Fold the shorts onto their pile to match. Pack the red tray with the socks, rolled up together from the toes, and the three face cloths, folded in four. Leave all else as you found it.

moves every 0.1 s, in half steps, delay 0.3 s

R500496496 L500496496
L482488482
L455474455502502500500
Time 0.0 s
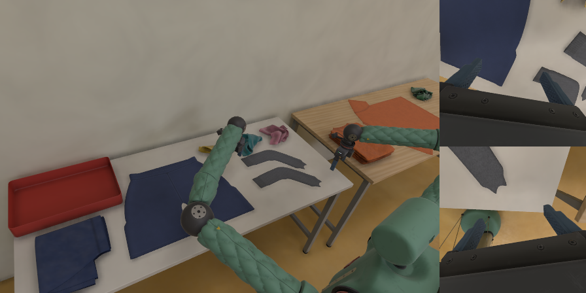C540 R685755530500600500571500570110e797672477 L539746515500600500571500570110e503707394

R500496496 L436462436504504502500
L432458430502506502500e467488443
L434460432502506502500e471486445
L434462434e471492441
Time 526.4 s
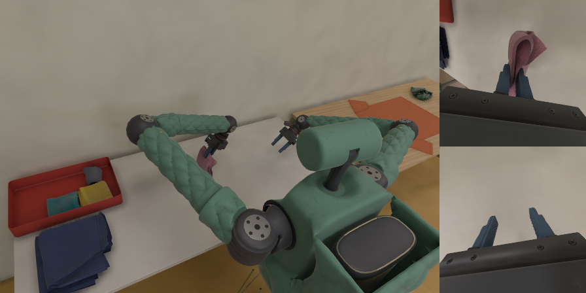C540 R608767570435567464452500587060e740685519 L507754526455586477577550540012e447661454

hold
hold
hold
hold
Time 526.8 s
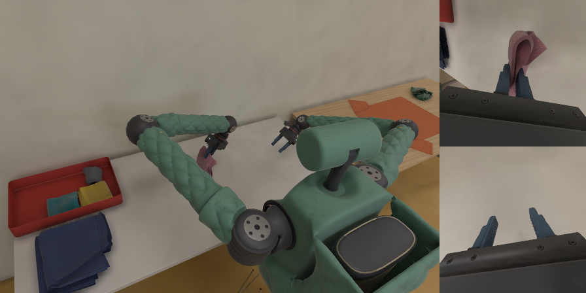C540 R608766570435567464452500587060e740685519 L507754526455586477577550540012e447661454

hold
hold
hold
hold
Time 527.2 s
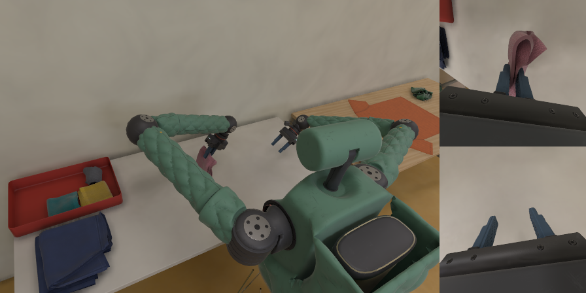C540 R608767570435567464452500587060e740685519 L507754526455586477577550540012e447661454

hold
hold
L470486483498508500500
L445476469498516500500e467484461
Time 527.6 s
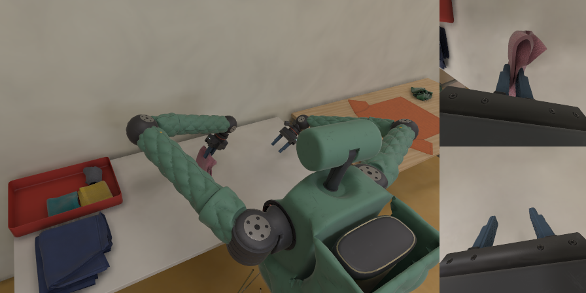C540 R608767570435567464452500587060e740685519 L507754526455586477577550540012e447661454

L429470462500518500500e461474449
L429468462500518500500
L431470466500518500500
L433472470500518500500
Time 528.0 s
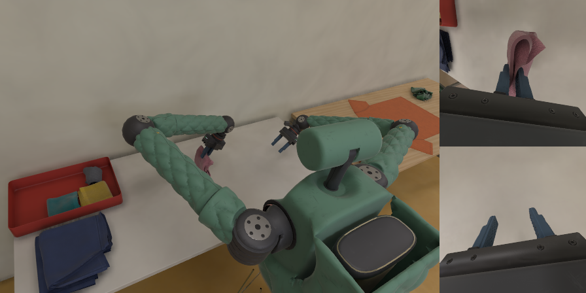C540 R608767570435567464452500587060e740684519 L501752523454587479579550536012e442659450

L431474468498518500500e465486445
L429474468498518500500e467484443
L431474468500518502500e469488443
L429476470500518500500e469492441
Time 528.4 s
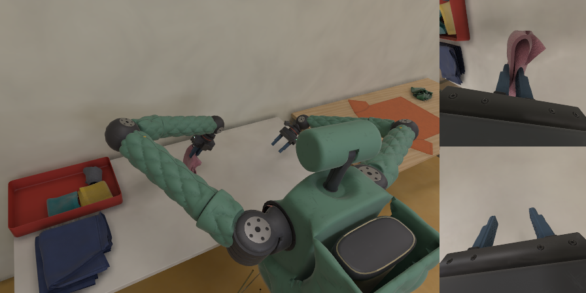C540 R608766570435567464452500588060e740685519 L487746517452587485583550526012e433654436

L429476472500518500500e471494441
L429478472500518500500e473496441
L429480472500520502500e475498441
L431482474500518500500e477500441
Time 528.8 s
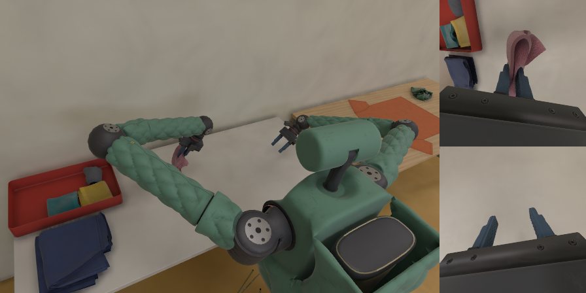C540 R608767570435567464452500587060e740685519 L472741511451587491585550515012e425650421

L429484474500518500500e478504439
L429486476500518500500e479506441
L427488474498518502500e481506444
L427490476498518502500e483508446
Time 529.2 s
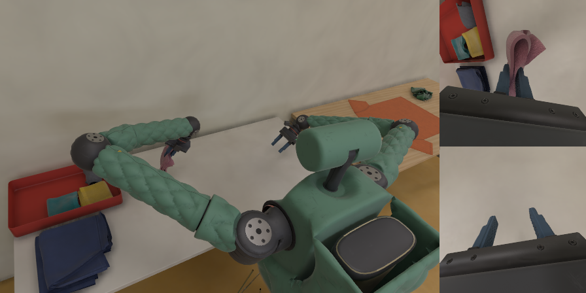C540 R608766570435567464452500587060e740685519 L457738506450587498587550504012e419649406

L429490478500518500500e485510446
L429492478500518500500e485512444
L425496478500520500500e487516446
L424498480500520502500e489516450
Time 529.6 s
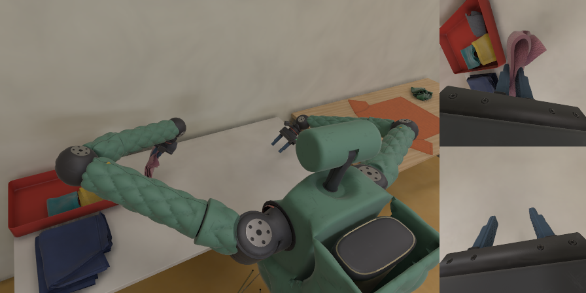C540 R608766570435567464452500587060e740685519 L442736501450586503586550493012e414650391

L422498480500520502500e489516448
L420496482502520500500e491518450
L418496484502518500500e493516454
L416498484500518502500e495514460
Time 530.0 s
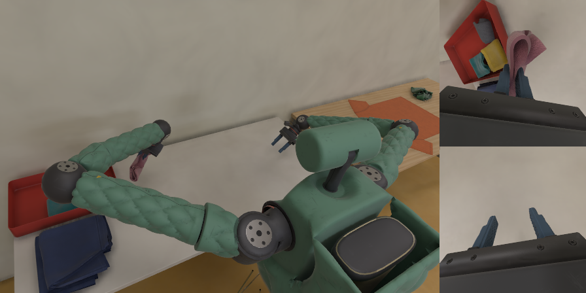C540 R608766570435567464452500587060e740685519 L427735498451587510585550482012e411652377

L418498486500520502500e497514468
L416498486500520500500e497514466
L416498488500520500500e499512476
L416498488500520502500
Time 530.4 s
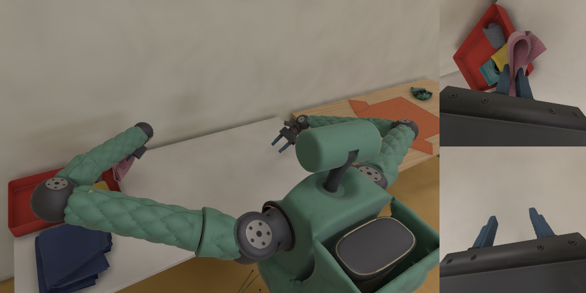C540 R608766570435567464452500588060e740685519 L410735495452586517582550472012e410655365

L418496490500518502500
L418496490502518502500
L420496492502520502500
L422498492500520502500e498508500
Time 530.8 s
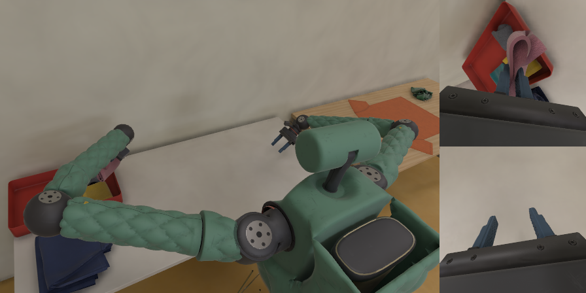C540 R608767570435567464452500588060e740685519 L392735493455586523577550461012e409658356

L424496492500518502500e500500504
L424496492500518500500
L426496494500520500500
L430496494500520502500
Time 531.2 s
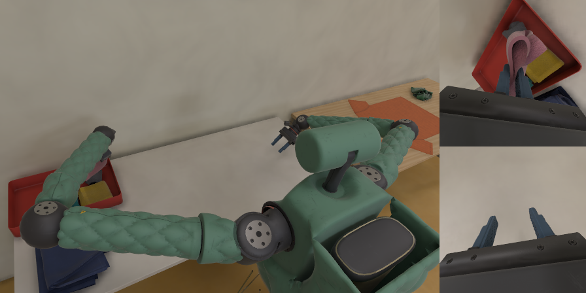C540 R608766570435567464452500587060e740685519 L375735492458586529571551451012e409661351

L434496494502520502500
L438496496502518502500
L440498496500516502500e497502528
L444500497500514502500e497500532
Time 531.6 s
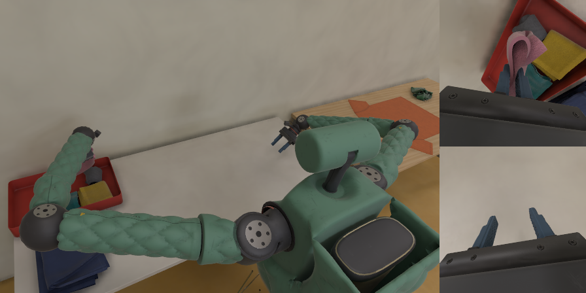C540 R608766570435567464452500587060e740685519 L359735491462586534564551442012e409663350

L446500497502512502500e497502532
L446506497502512502500
L446508499500512502500
L450512499500512502500
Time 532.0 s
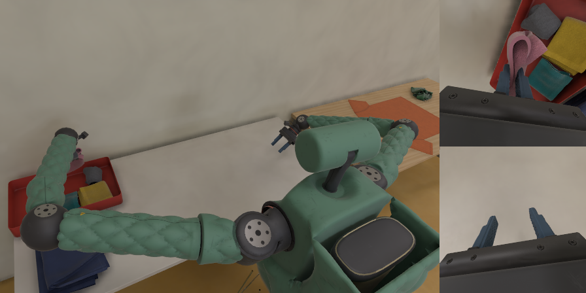C540 R608766570435567464452500587060e740685519 L346736491466586539557551435012e409663352

L452512499502512502500
L454516497502512502500
L454516499502512502500
L456518501500512502500
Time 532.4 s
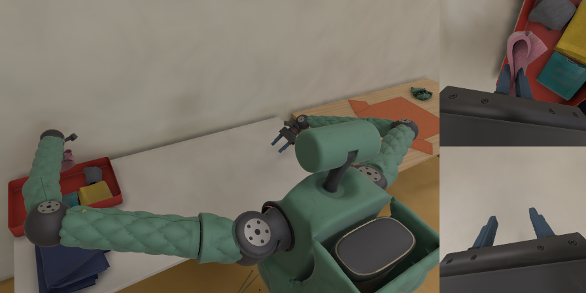C540 R608766570435567464452500587060e740685519 L335738491469586542551552431012e408666356

L460516501500512502500
L464516501500510502500e499518554
L476508499502506502500
hold
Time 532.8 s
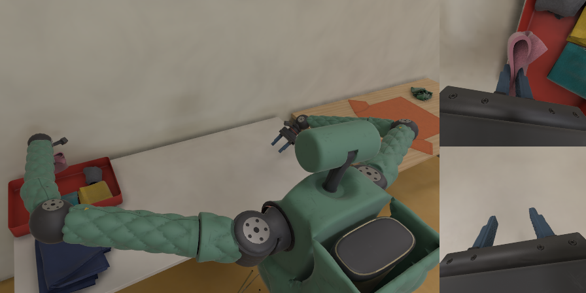C540 R608766570435567464452500587060e740685519 L325742491472585545545553428012e408670361

hold
hold
hold
hold
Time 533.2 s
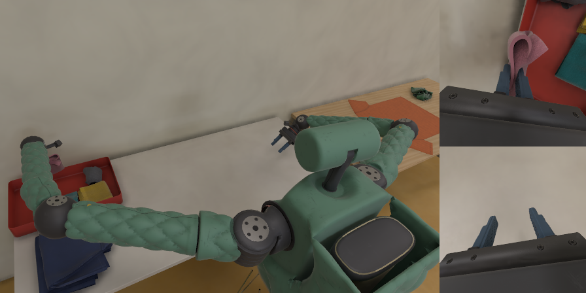C540 R608766570435567464452500587060e740685519 L319746491474585546542553426012e408672365

L504496500
L506494500500502500500
hold
hold
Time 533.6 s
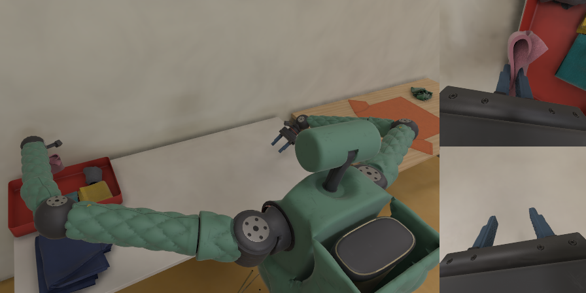C540 R608766570435567464452500587060e740685519 L319745491474585546542553426012e408672365

hold
hold
L502496500
L498498498
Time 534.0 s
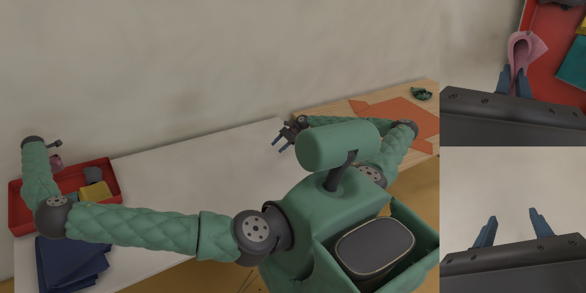C540 R608766570435567464452500587060e740685519 L320745491474585547542553426012e407672365

L484508496
L468518491502502502500
L460522489
L462522489502500504500
L468522491502500504500
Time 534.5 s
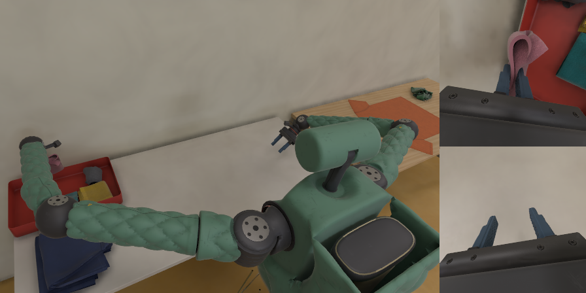C540 R608766570435567464452500587060e740685519 L317747491475585547541553426012e407672366

L474522489
L478520489502500502500
L482522488504500502500
L486522490
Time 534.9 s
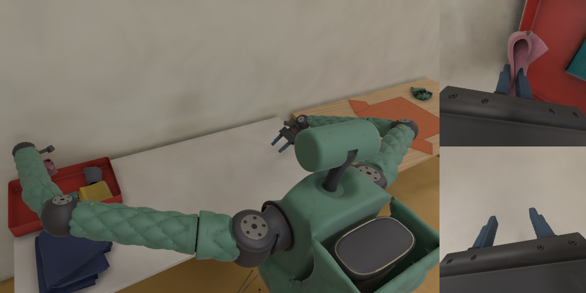C540 R608766570435567464452500587060e740685519 L309752490473584548541555427012e408677370

L488524490504502504500e501522532
L492524492e503520530
L494522492504500504500
L496522492
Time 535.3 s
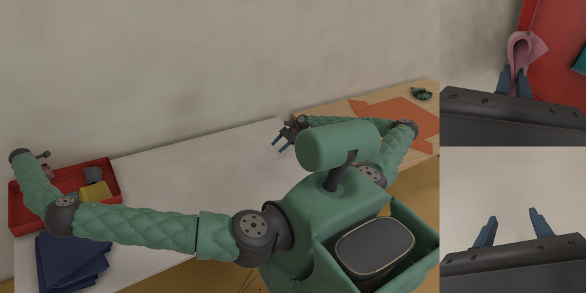C540 R608766570435567464452500587060e740685519 L305758488473583549541556428011e408682372

L496518490504500502500
L500516490504502502500
L504514488506502504500
L510510486506500504500
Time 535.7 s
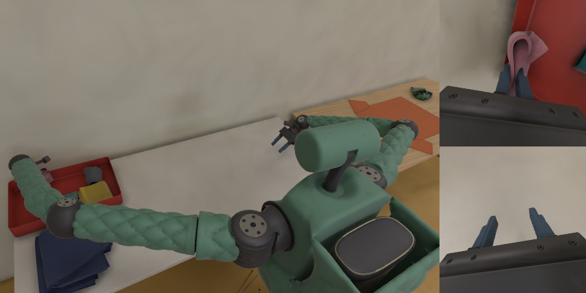C540 R608766570435567464452500587060e740685519 L303764486472581551540558429011e408685373

L515510480506500504500
L517510480
L517512480506500502500
L515514478506500502500
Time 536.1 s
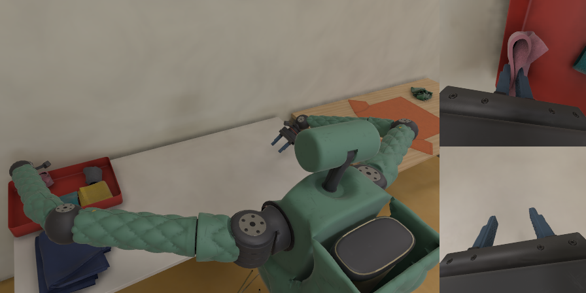C540 R608766570435567464452500587060e740685519 L303768484470579553539561431011e408687370

L515514476506500504500
L515512478
L517516476504502504500
L519516476506502504500
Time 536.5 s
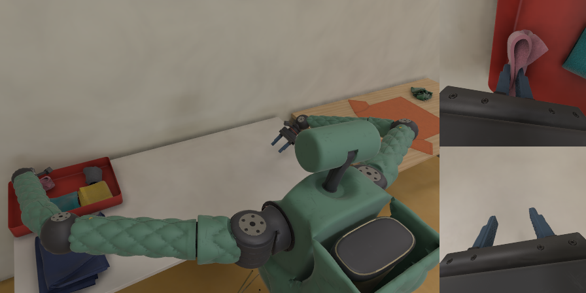C540 R608766570435567464452500587060e740685519 L306772479469577556538564433011e407688363

L515516474506500502500e500510490
L510506484
hold
hold
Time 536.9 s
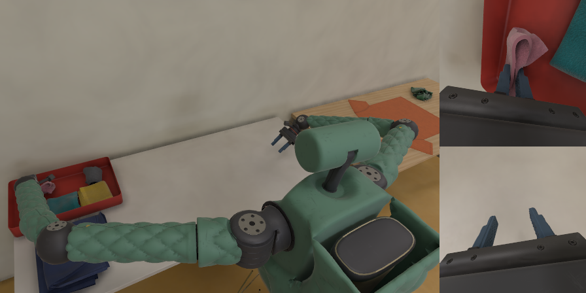C540 R608766570435567464452500587060e740685519 L309776474468575558536566435011e408689356

hold
hold
hold
L504492498
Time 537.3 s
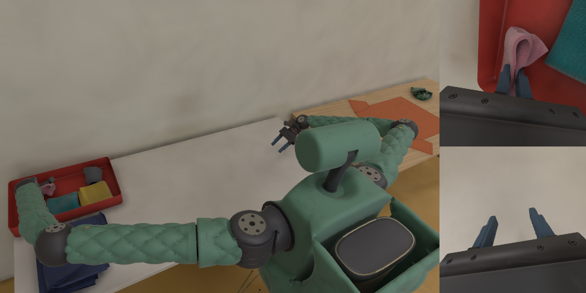C540 R608766570435567464452500587060e740685519 L309777473468574559537567435011e408689354

hold
hold
hold
hold
L504508500500500502500
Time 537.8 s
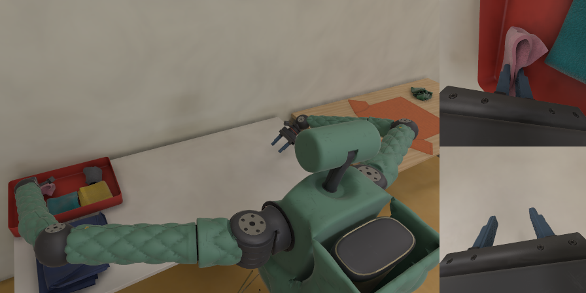C540 R608766570435567464452500587060e740685519 L309777473468574559537567435011e408688354

L504522500
L502528500498500500500
L502524500
L502518502
L502514500500500500500
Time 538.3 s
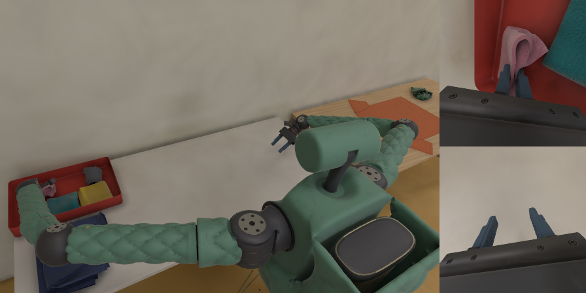C540 R608766570435567464452500587060e740685519 L310780473468575558536566435011e408690355

L502512500
L502510500498500500500
L502508502
L502504504
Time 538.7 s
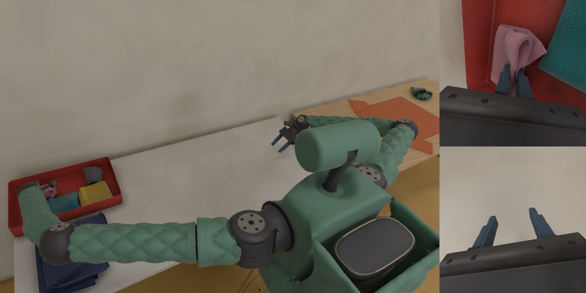C540 R608766570435567464452500587060e740685519 L309785474468576557537565434011e408693357

L502502502
hold
L502500500
hold
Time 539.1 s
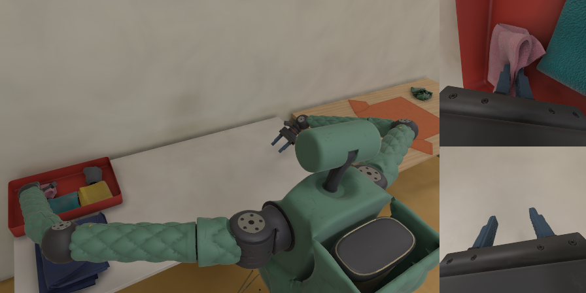C540 R608766570435567464452500587060e740685519 L309787474468576557537565434011e408694359

L504500498
L506498492
L510498486
L512496482502500502500
L512494482e498498496
Le500502504
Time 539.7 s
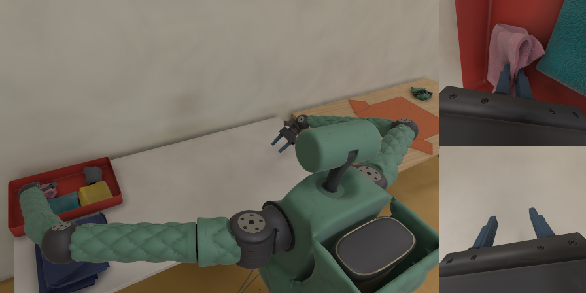C540 R608766570435567464452500587060e740685519 L309787474468576556537565434011e408694359

hold
L504496498
hold
hold
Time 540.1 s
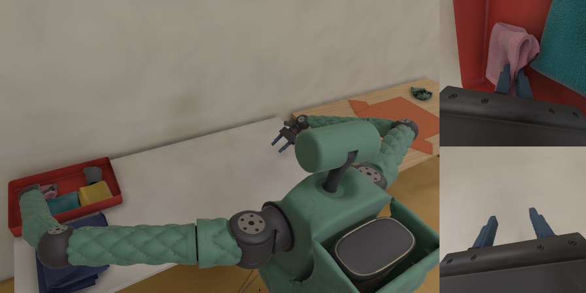C540 R608766570435567464452500588060e740685519 L311787471468576557537566434011e408692355

hold
hold
L502494500500500500511
L502492500
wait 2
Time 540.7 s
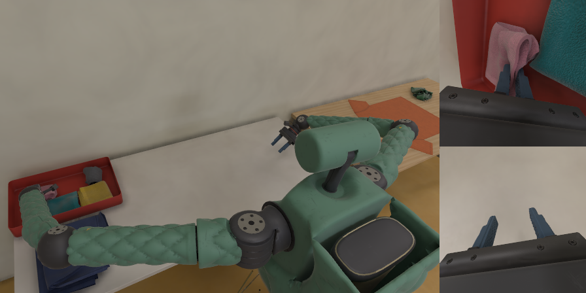C540 R608766570435567464452500587060e740685519 L311787471468576557537565434011e408693355

L504494498502500500497
hold
L502494498500500500496
hold
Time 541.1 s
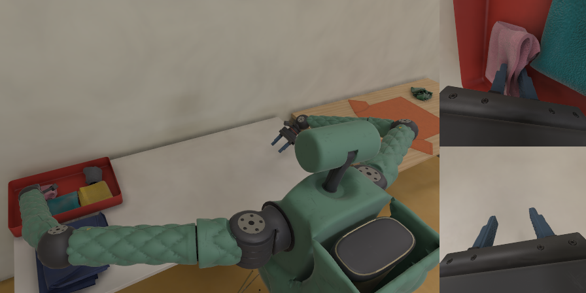C540 R608766570435567464452500587060e740685519 L311787471468576557537565434023e408692355

L502494500500500500509
L504494498
L504492496500500502515
L504488496
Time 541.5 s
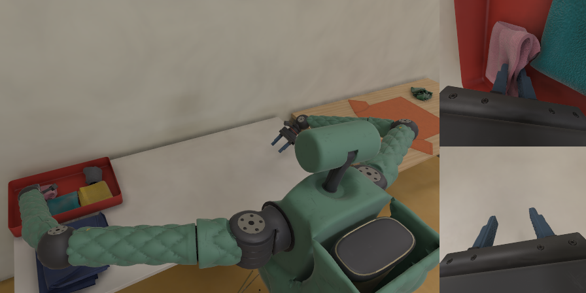C540 R608766570435567464452500587060e740685519 L311787471468576557537566434019e408693354

L504488498
hold
L504494498
hold
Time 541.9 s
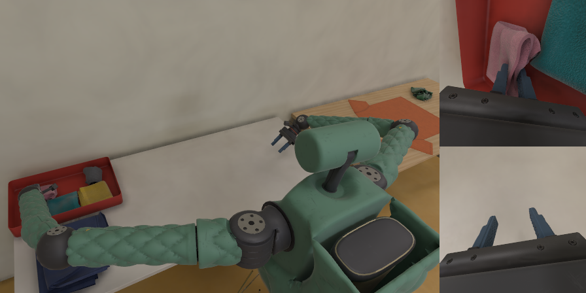C540 R608766570435567464452500587060e740685519 L311786471468575557537566434021e408692354

hold
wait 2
L506494492498500498500
L510490486
L512488482498500500500e500490500
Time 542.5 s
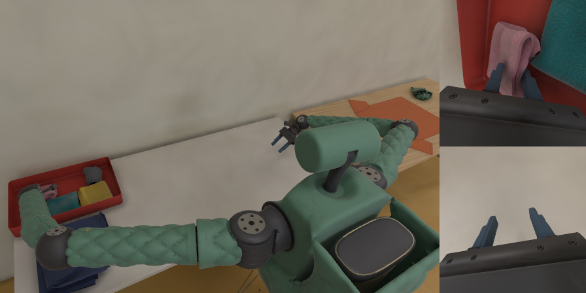C540 R608766570435567464452500587060e740685519 L311785471468575557537566434034e408692353

L512486482498500500500
L512484484496500498500
L512486482
L512484482496500498500
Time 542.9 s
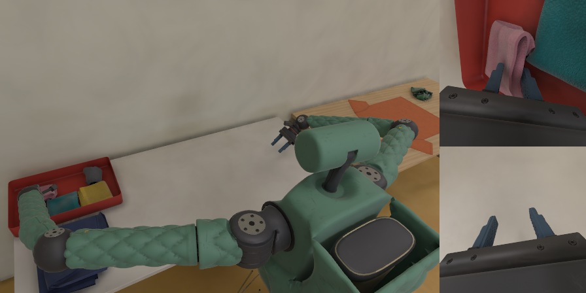C540 R608766570435567464452500587060e740685519 L313785468468576556537565433034e408690351

L513486480494502498500
L512482482494500496500
L512480482494500496500
L514478482494500496500
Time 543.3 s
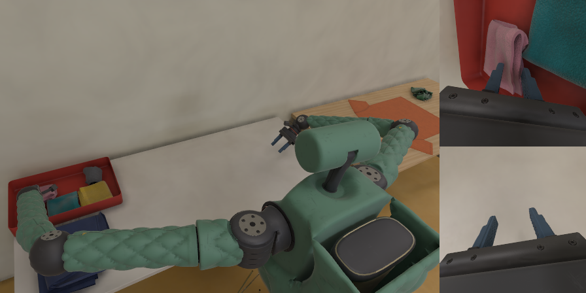C540 R608766570435567464452500587060e740685519 L315782464469578554538562432034e408688347

L513476480494500498500
L513468480492500496500
L515460478488500492500
L513450480486500492500e498478508
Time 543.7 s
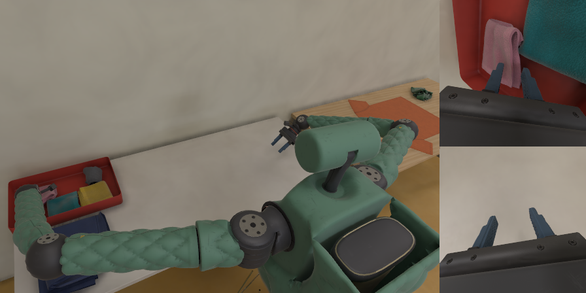C540 R608766570435567464452500587060e740685519 L317779461472581551540558429034e408685344

L512446484484500492500
L510444492486500492500
L506450494488500494500
L504448496488500494500
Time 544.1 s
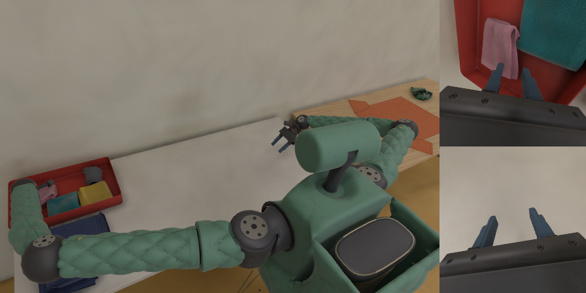C540 R608766570435567464452500587060e740685519 L319771457476587544543550425034e409682340

L504450498488502494500
L504446498488500494500
L502450496490500494500e497480532
L502464498494500496500
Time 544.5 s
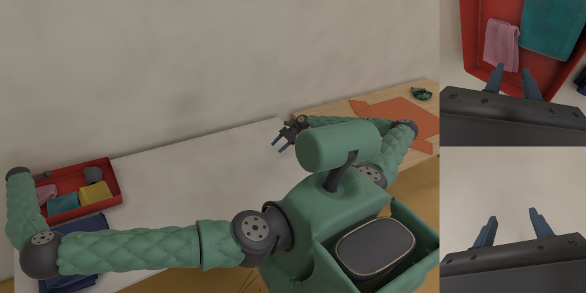C540 R608766570435567464452500587060e740685519 L320761456480591535545541420034e409678340

hold
L504496500498500500500
hold
L504500498500500500489
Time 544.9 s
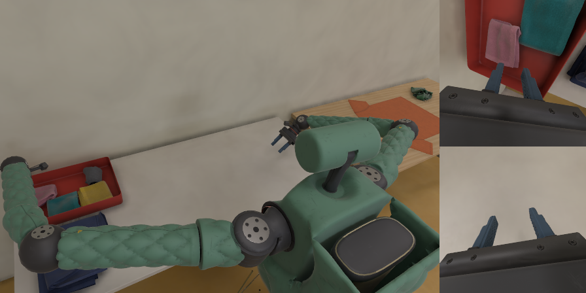C540 R608766570435567464452500587060e740685519 L319753455484594530546535418034e409674343

L502520498496500498500
L502542496492500496479
L502552498490500496500
L502552496490500494495
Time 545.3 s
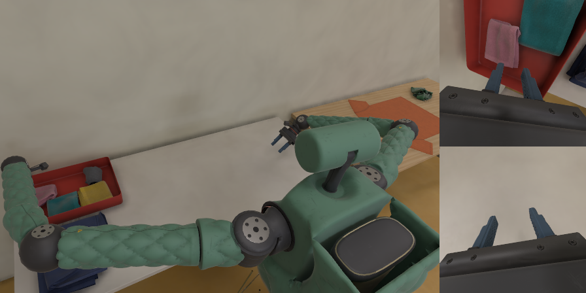C540 R608766570435567464452500587060e740685519 L320754455484594530546534418034e408674343

L502548498490500494500
L502548496488500496500e498514560
L502544496488500496500
L502544498490500496500
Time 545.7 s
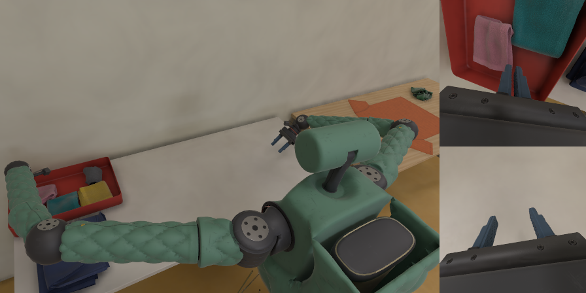C540 R608766570435567464452500587060e740685519 L319766455488597523547526416007e408677350

L502544498492500496500
L502544498492500496503
L502540498492500496503
L502538500492500496503
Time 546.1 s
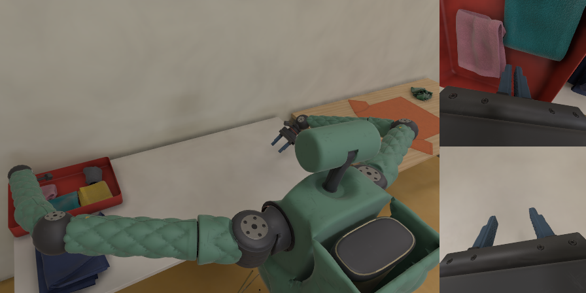C540 R608766570435567464452500587060e740685519 L319776455491598516548518414007e407680358

L500536500492500496500e504526564
L502532502494500498497
L502518500
hold
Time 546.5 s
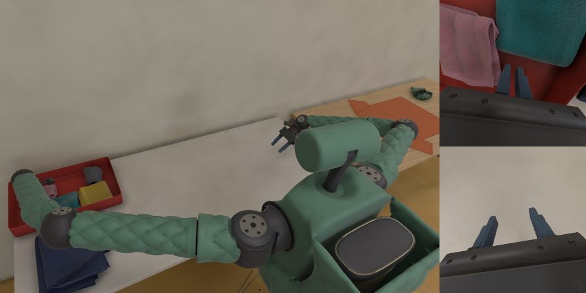C540 R608766570435567464452500587060e740685519 L319786455495599510548511413011e407685365

L502494498500500500500
hold
hold
hold
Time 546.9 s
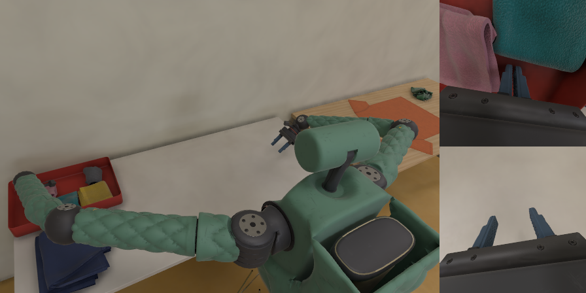C540 R608766570435567464452500587060e740685519 L319790455496600508548509413005e408687370

hold
hold
L502496496
hold
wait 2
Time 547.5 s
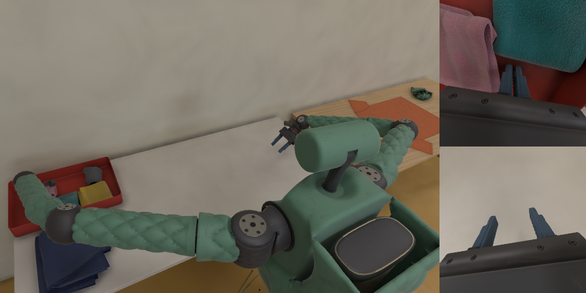C540 R608766570435567464452500587060e740685519 L319790455496600508548509413005e408687370

L500500502498500500500
L500506506496500498500
L500506508496500498500
L500504510496500498500
L498500508
